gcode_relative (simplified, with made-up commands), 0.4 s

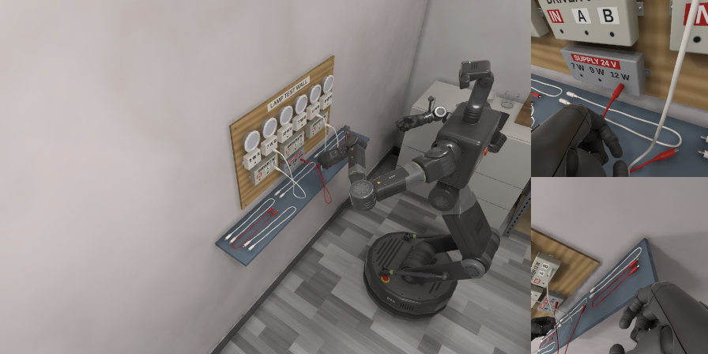R 316 -203 1007, 7 100 -6, 94 -8 -33, 9, tips 17 30 106, 18 64 107, 6 44 74, -10 41 66, -22 39 60. L 503 242 972, 30 -30 -91, -67 -74 2, 0, tips 18 -37 106, 19 -57 108, 6 -43 74, -10 -40 66, -21 -39 60. Base. Camera -177 1452 2149, 49 -54 -68, -77 -64 -5

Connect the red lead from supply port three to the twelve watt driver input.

T1 G91 G1 X0.4 Y-0.2 Z-0.2
T2 G91 G1 X43.4 Y-14.4 Z-50.7 A0.4 B0.0 C-0.3 S0.0
